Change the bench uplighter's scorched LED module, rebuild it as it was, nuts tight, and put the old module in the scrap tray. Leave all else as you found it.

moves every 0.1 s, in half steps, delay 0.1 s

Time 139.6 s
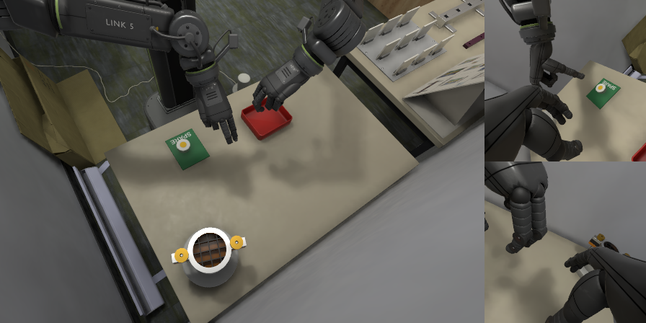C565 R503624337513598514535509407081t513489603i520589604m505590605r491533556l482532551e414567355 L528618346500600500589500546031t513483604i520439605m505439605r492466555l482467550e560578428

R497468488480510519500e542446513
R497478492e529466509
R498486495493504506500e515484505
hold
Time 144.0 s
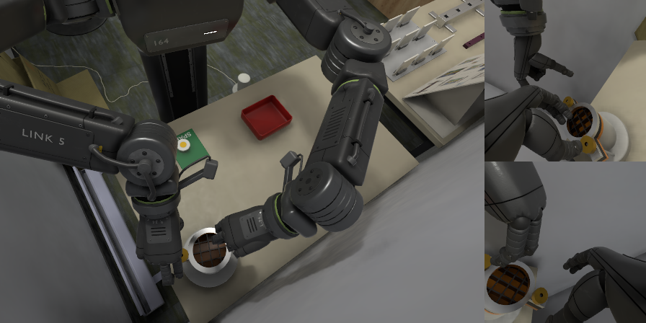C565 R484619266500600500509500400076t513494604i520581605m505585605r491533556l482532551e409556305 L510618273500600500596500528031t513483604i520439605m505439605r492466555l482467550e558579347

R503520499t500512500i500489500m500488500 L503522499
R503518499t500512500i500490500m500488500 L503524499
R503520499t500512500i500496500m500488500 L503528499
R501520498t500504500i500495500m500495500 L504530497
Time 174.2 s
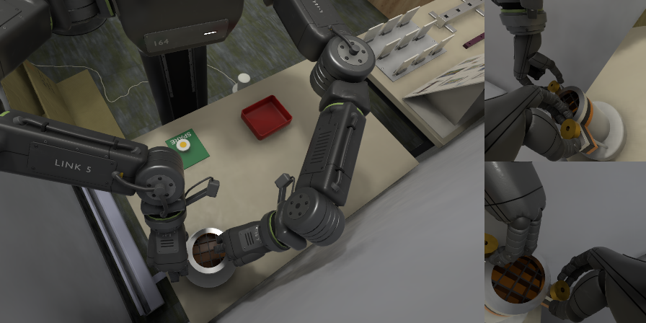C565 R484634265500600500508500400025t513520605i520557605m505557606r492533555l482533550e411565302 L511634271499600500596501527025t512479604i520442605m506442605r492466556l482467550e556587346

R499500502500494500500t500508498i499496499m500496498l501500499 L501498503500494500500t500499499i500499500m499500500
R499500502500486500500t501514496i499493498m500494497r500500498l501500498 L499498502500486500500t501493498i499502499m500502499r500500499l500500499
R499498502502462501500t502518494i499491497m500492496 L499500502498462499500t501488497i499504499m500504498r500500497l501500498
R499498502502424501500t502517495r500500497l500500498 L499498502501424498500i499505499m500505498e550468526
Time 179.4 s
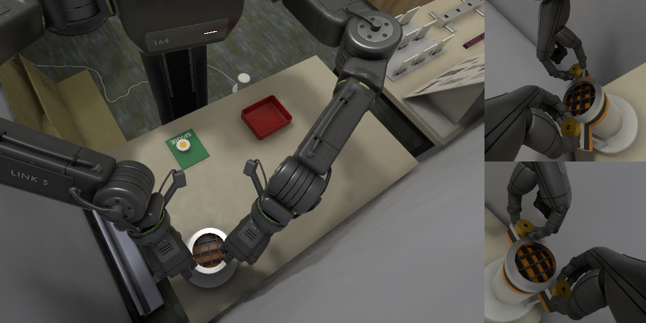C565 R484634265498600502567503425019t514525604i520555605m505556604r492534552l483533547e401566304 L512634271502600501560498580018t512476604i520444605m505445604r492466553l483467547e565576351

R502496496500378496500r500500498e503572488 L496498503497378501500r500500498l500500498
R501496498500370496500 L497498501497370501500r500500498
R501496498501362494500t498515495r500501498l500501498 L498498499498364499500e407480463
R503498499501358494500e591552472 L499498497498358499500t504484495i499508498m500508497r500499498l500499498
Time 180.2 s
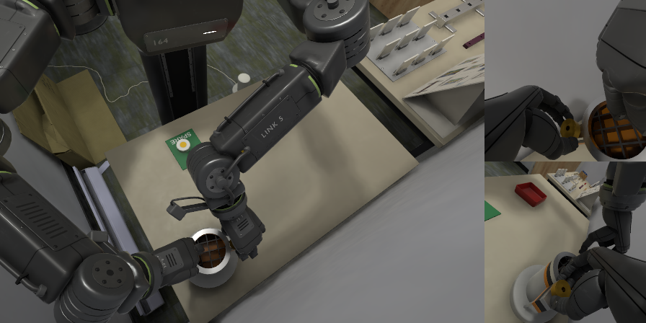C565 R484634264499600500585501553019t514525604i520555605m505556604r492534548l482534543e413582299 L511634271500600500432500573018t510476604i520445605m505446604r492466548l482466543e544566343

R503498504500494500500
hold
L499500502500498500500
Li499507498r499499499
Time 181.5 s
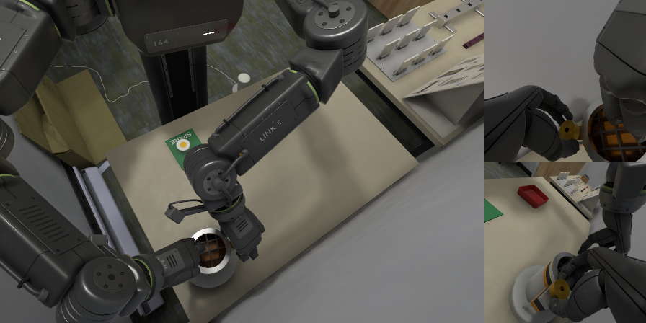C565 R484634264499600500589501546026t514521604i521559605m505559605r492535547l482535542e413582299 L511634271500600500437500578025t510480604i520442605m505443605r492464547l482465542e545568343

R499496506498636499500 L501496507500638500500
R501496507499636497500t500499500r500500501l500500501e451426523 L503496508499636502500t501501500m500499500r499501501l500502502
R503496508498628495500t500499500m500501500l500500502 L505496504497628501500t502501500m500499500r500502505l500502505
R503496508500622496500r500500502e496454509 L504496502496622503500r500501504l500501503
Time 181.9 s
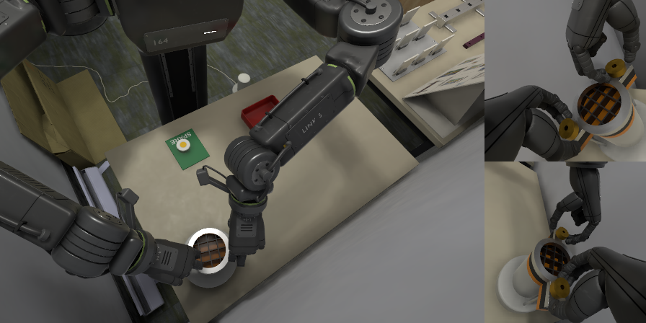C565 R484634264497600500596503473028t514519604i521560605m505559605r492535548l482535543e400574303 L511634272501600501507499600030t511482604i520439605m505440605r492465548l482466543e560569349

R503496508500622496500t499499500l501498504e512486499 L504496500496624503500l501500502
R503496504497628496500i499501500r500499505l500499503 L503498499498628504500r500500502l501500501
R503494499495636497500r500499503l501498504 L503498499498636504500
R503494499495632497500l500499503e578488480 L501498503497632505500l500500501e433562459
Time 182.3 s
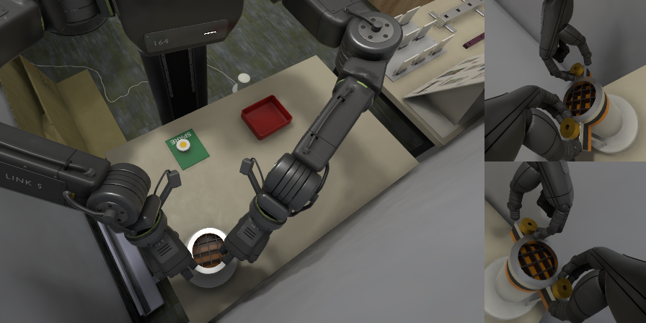C565 R484634265498600502557503418030t513518604i520561605m505561605r492534551l482534547e400568304 L512634271502600501570498571030t512483604i520439605m505439605r492466552l482467547e565579351

R503494499495596497500r500500502 L500498504497596505500r500500502l500500501
Rt500499500 L497496505497554505500l500500501
Rl500500501 Ll500500501
Rr500500502 Lr499500502l500500501
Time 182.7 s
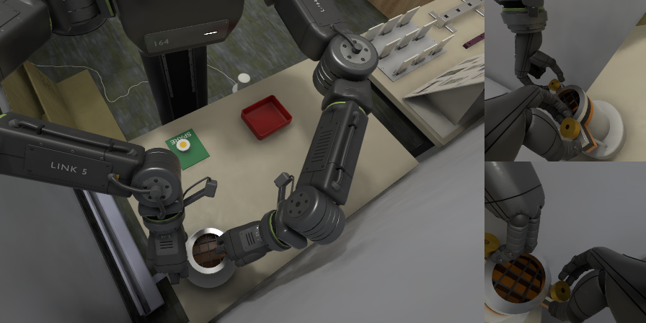C565 R484634264501600500510500400031t513518604i520561605m505561605r492534554l482533549e410566302 L512634271499600500596501528031t512483604i520439605m505439605r492466554l482467548e557586346

Ll500500501
Lr500500501l500500501
L501500503i500499500l500500501
Rt500505500i500496500m500496500 Lt500495500i500504500m501504500
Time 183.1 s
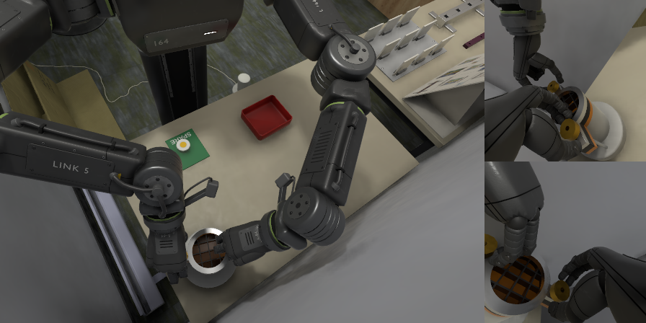C565 R484634264500600500508500400031t513517604i520561605m505561605r492534555l482533550e410566302 L512634271499600500596501527031t512483604i520439605m505439605r492466555l482467549e556586346

hold
Ri500496500 L498498504500498500500m500504500
Rt500499500 Lt500496500i500504500m500504500
R499498502500494500500t500504499 L501498503500492500500t501497499i500501500m500502499
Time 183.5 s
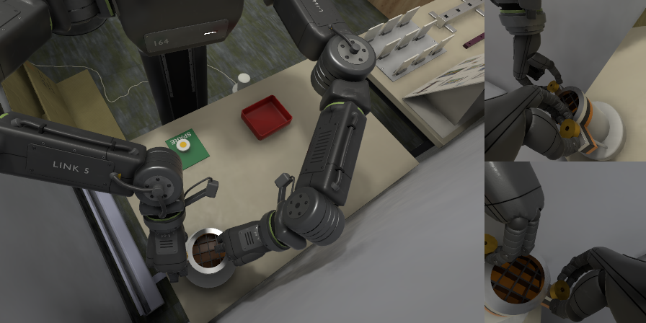C565 R484634264500600500508500400024t513521604i520557605m505557605r492534555l482533550e410566302 L511634271499600500596501527023t512478604i520443605m505443605r492466555l482467550e556586346

R499498502500484500500t501511498i500496499m500497499r500500498l501500498 L501498503500484500500t501490497i500503499m500504498r500500498l501500499
R499498502500454500500t501518495i499492498m500493498 L501498503498454499500t502484495i499506498m499507497l501500498
R499498502502416501500r500500497e447506513 L501498503499416497500t502484495m499508497r500500497e554460526
R499500502500388500500t501517495i499491498m500493498l501500498 L499498502500388500500i499507498m499509497l500500498
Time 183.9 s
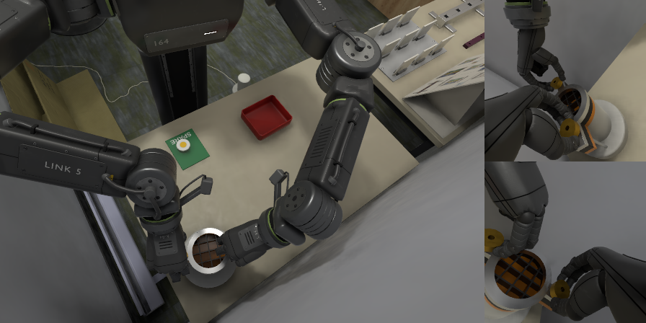C565 R484634264500600501523501403020t513524604i520556605m505555604r492534554l482533548e408567302 L511634271500600500591500542019t513476604i520444605m505444605r492466554l482467548e558586347

R499500502500376500500t501516495r500500498 L499498502499376502500r500500498l500500498
R500500500498374499500r500500498l500500498 L498498504498376504500t500485495r500500498
R501498498499376497500i499490497m500492497r500500498l500500498 L500498504498376504500t499484495r500500498l500500498e474424494
R503498499499376497500 L499498502496376503500
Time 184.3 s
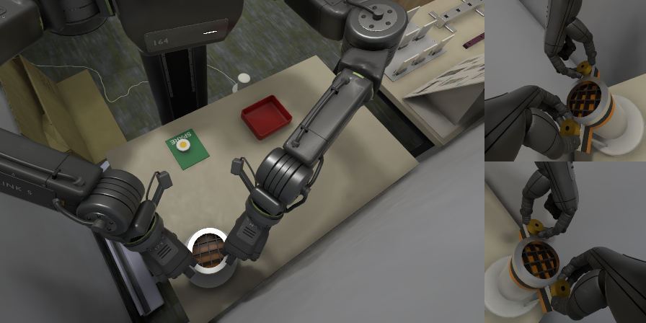C565 R484634264498600501580503440019t513525604i520557605m505556605r492533551l483533546e399568304 L511634271501600501544499590019t513476604i520445604m505445605r492466551l482467546e564573351

R503498499500370496500r500500498l500500498 L500498500497370501500r500500498l500499498
R504498502500364496500 L502498501498362499500
R503498504503358495500e584556471 L503498499498358499500
R505498504503362495500t499514495m500493498r500501499l500501499 L503498499496364498500r499499498l500499499
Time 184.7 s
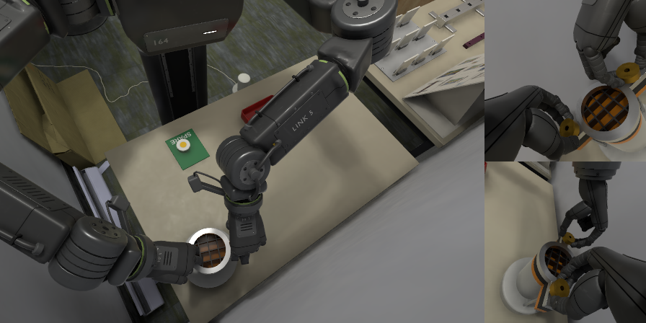C565 R484634264497600499600503509019t514525604i520557605m505555604r492533549l482533544e401577303 L511634271500600501471499596019t512476604i520445604m505444605r492466549l482466544e556566348

R504498506503400495500 L502498501496402498500
R504498506504444497500 L501498503
L501498503500478500500
Rr499501499l500501500
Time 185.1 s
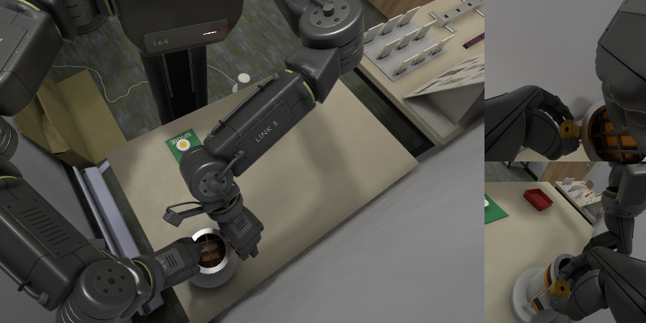C565 R484634264500600500582500558019t514524604i520556605m505555605r492534548l482534543e414582299 L511634271500600499428501569019t511477604i520446604m505445605r491465548l482465543e543567343

L501498503500498500500t502483495i499505499m501507498r500499499
hold
hold
Rt500508498i499496499m500497499 Lt501491498i500503499m499504498e503512499
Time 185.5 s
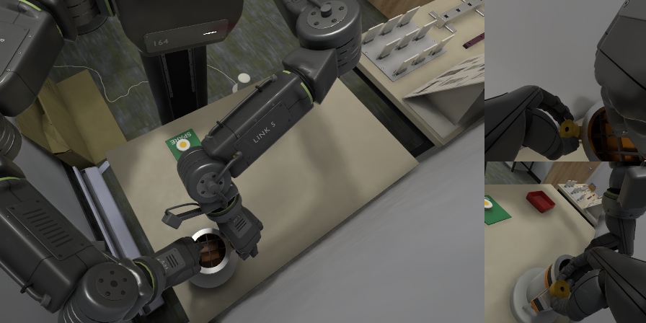C565 R484634264500600500581500559019t513524604i520556605m505554604r491535548l482535543e415583299 L511634271501600500426501568019t511477604i519446605m506444605r491465547l482465543e542568342

Rt501500500i500501500m500500501 Lt499500500i500500499m499500500r500501500
R501498503500506500500t500499500m500501500 L501500503500506500500t500501500i500499500m499499500e513518502
R501498503498518499500t500499500i500502500m500502500 L501500503500518500500t500501500i500498500m500498500e521516503
R499500502497556501500t500499500i500502500m500502500 L500500504499556502500t500501500i500498501m500498500
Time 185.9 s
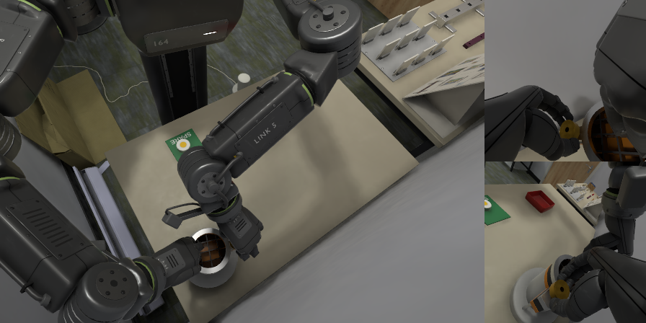C565 R484634264500600500582500558022t514522604i520557605m505555605r491535548l482535543e415583299 L511634271501600500428501569022t511479604i520445604m505443605r491465547l482465543e543569342

R499500502499596502500t500498500i500503500m500503500e424474520 L502500505501596503500t500502500i500497500m500497500
R498498504500626500500t500498500 L502498505501626503500t500503500i500499500
R500496504498638499500 L502496505499638502500e591510541
R501496507499636497500 L502496505497638501500i500499500m500499500r500500501l500500501
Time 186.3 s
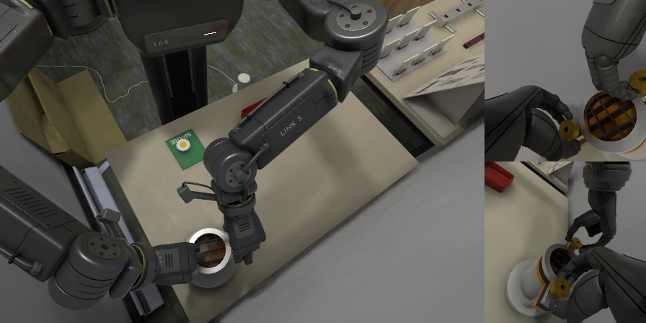C565 R484634263497600500600503508027t513520604i520560605m505558605r491535548l482535543e404579301 L511634271500600501472499596027t511481604i520442605m505440605r491465547l482465543e554570346

R501496507498628495500t500499500m500502500r500500501l500499502e482432516 L503496504496632503500t501501500i500498500r500501505
R502496510501624494500t500498500r500499505l500499503 L504496502496628503500i500497500r500500504l500502505
R504496506498626495500t499498500l501498503 L504496500496628503500i500498501m501499500r500500503l500501503
R504494502497632496500m500501500l501498503 L503496499496630503500r500500502
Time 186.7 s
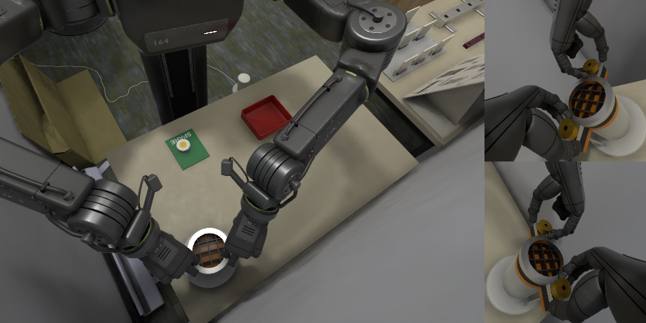C565 R484634265498600502579503439030t513519604i520561605m505560605r491534550l481534545e399568305 L511634272501600502545498589030t512482604i520440605m505440605r492466551l482466546e564574351

R503494499495638497500r500500502l501499502 L502498501498636504500l500500501
R503494499495622497500r500500502e577490481 L501498503497622505500r500500502e429550462
R502494501495582497500l500500501 L497498505497584507500
Rr500500502l500500501 Lr500500502l501500501
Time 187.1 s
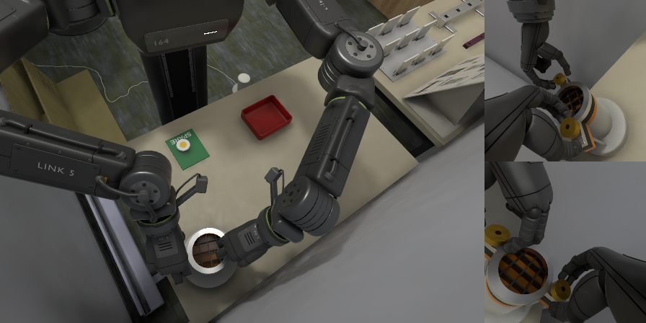C565 R484634264500600501520501402031t513518604i520561605m505561605r491534553l482532548e407565303 L512634271501600501593499538031t512482604i520439606m506439605r492466553l481467548e560586348

R499496502499516502500i500501500l500500501 Ll501500501
Rl500500501 Lr500500502l500500501
Lr500500501l500500501
R501500503l500500501
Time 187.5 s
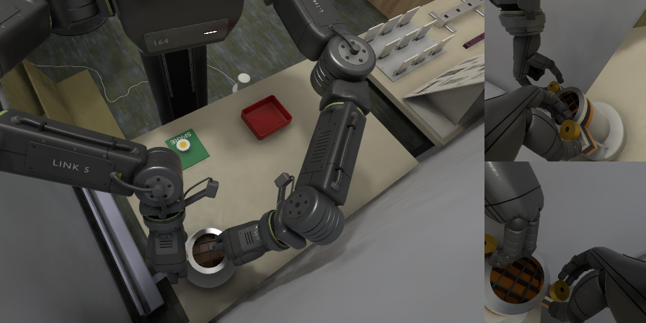C565 R484634264500600500508500400031t512518604i520561605m505561605r491534555l482532549e411564302 L511634271499600500596501527031t512482604i520439606m506439605r492466555l482467549e556587346

hold
L501498503
Rt500504500i500495500m500496500 Lt501496500i500506500m500505500l501501501
hold
Rm500496500 Lt500496500m500505500
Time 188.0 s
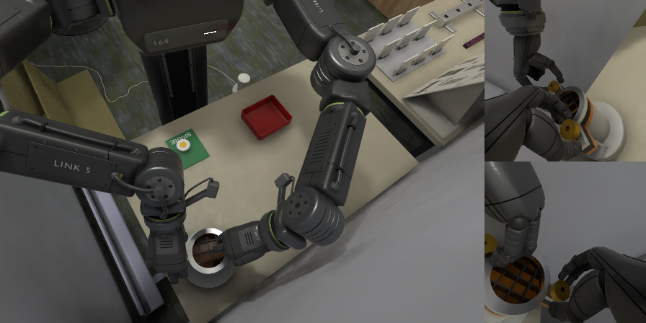C565 R484634264500600500508500400030t512518604i520561605m505560605r491534555l482532550e411564302 L511634271499600500596501527029t512482604i520441606m506440605r492466555l482467550e556587346

R499498502500498500500t500503500i500496500m500496500 L501498503500498500500t500496500m500504500
R501498503500494500500t500503500i500501500 L501498503500494500500t500499500i500503499m500501499
R501498503500486500500t500499500i500499500m501500500 L501498503500486500500t501493498i499506498m499504498r500500499l500499499
R501498503500462500500t500505499i499496499m500498499 L500500504501462498500t501486496i499509497m499507497r500500497l500500498
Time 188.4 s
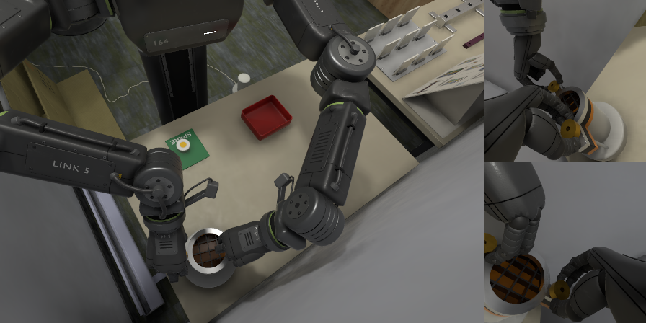C565 R484634264500600501509501400023t513522604i520557605m505556605r491534555l482532550e411564302 L511634271499600500596501528022t513479604i520444606m506444606r492466556l482468550e556587346

R501498503500424500500t501511497i499493498m500495498r500500497l501501498 L501500503501424498500t502483495i499510497m499508497e552464527
R499498502500392500500t501510498i499495499 L500498504498392499500i499510497m500507498l501500498
R498498504501376498500t500511497i499496499m500495498e444508516 L500498504497378501500i498511497r500500498l501500498
R497498501499374497500t499511497i499495499m500494498r500500498l501500498 L497498505498376504500r500500498
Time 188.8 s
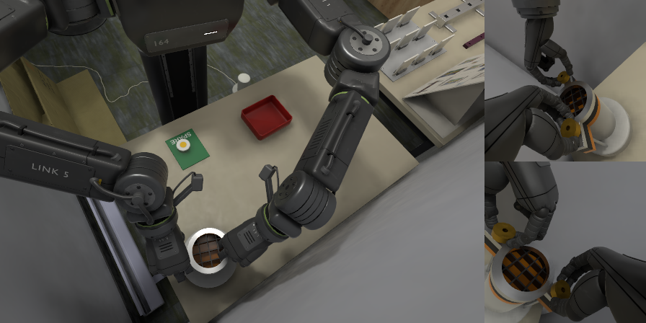C565 R484634264499600501543502410020t514523604i520556605m505556605r491534553l482533548e404566303 L511634271502600500580499560018t512477604i521445605m505446604r492466553l482467548e563582349

R500498500499378497500t499512497i499492498m500492497r500500498 L497498505498378504500t502484495r500500498l500500498
R501498498497380496500t499513496m500491496r500500498l500500498e487564494 L498498504498380504500
R501496498500376496500m500491497r500500498l500500498 L498498504499376502500t504484495r500500498l500500498
R500496500500368496500r500500498 L499498502497368501500
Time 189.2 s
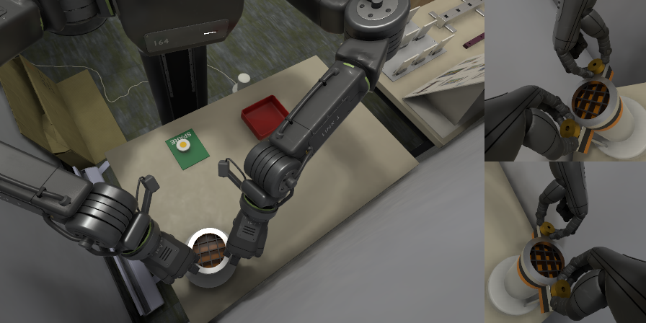C565 R484634264497600501591503459019t514524604i520556605m505556605r492534551l482533546e399570304 L511634271500600501523499597018t511476604i521446605m505446605r492466551l482467546e561566350

R502498501503360495500r500501498l500501498 L500498500498360499500
R504498502503358495500e602544471 L498498499498358499500r500499498l500499499
R503496504503388495500 L497498501499388497500e418538463
R503496504503432495500t497513496r500501499l500501499 L498498504499432497500
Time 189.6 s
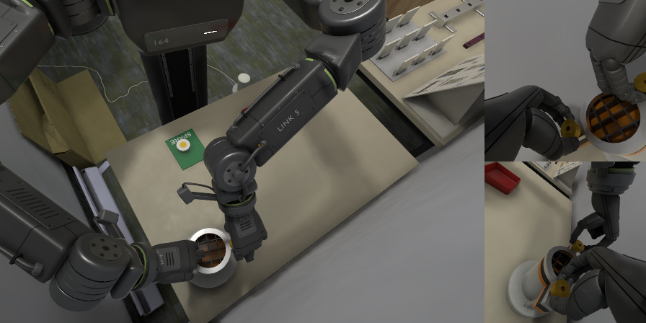C565 R484634264498600499594503533019t515524604i520556605m506556605r492535549l482534544e407581301 L511634271499600500450500586018t511477604i521446605m505447605r492466549l482467544e548564345

Lt505485496i498508498m500504499r500499499l500499499
Lt506485496
Lt506486497i498507498
Rm499492497r500501499 L499498502502498501500t506488497m500503499r499499499
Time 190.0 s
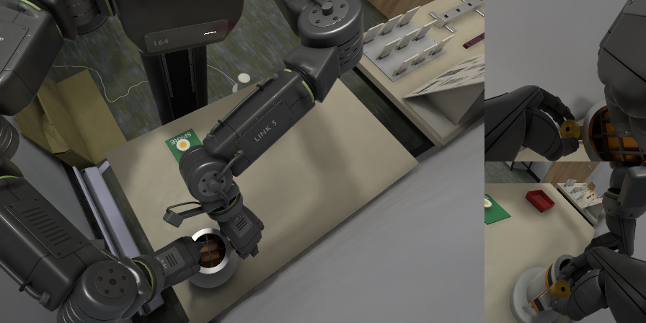C565 R484634264500600500581500559019t514524604i520556605m506556605r492535548l482535543e414582299 L511633271501600499427501568019t511478604i520446606m505446605r492465548l482466543e542567342

Rt497509498i500495499m499494498 Lt505489498i499507498l500499500
Rt497511497 Lt505490498i499506498m500502499
Rt498508498i500496499m500496498 L498500504t503493499i499504499
Rt500502500i499499500m500499500 Lt501498500i500501500m500501500l500501500
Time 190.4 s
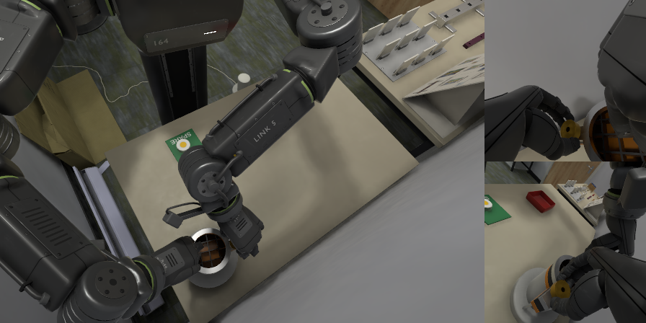C565 R484634264500600500581500559020t513523604i520555605m505556605r492536547l482535543e414582299 L511633271501600499427501568019t512478604i520446606m505446605r491464547l482465543e542567342

Rt501500500i499501500m500501500 L498500504502502501500t500500499i500499500m500499500e504516497
R501498503500506500500t500499500i499502500m500501500 L499500502502506501500t500501500i500499500m500498500e510512502
R501498503499524502500t500499500i500502500m500502500 L501500503502524501500t500502500i500498500m500498500e524512505
R499500502499564502500t500498500i500503500m500503500 L501500503502564501500t500502500i500497500m500498500
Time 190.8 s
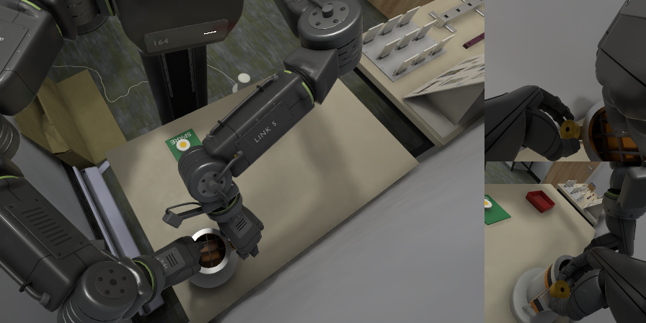C565 R484633264500600500581500558023t514522604i520557605m505557605r492536547l482535543e414582299 L511633271501600500427501569022t511480604i520444606m505444605r491464547l481466543e543568342

R499498502499604502500t500497500i500503500m500503500e423472519 L500498504499602502500t501504500i500494500m500495500r501501502l501500501
R498498504500630500500i500503500 L501498507499628502500t501503500r500501503l501502502
R499496506499638497500 L503496508499638502500t501501500r500502504l501501504
R501496507500634496500t499499500i500501500r500498502l500500502e463422522 L504496506499636502500r500501505l500501503
